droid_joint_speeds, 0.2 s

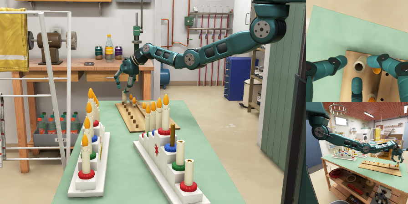R joints 34 60 40 28 -48 136, 694 -365 91, 30 -18 -94, -95 2 -30, 36, tips 0 -26 152, 23 13 153, -23 13 153. Torso joints 601. Base. Camera 343 1350 479, 11 -96 -25, -99 -12 1

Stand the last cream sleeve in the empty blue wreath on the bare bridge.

[0.00, -0.05, -0.16, 0.10, 0.18, -0.15, 0.82, 0.000, 0.019, 0.000, -0.016, -0.009, 0.001, 0.016, -0.009, 0.000, 0.000, 0.000, 0.000, 0.00]
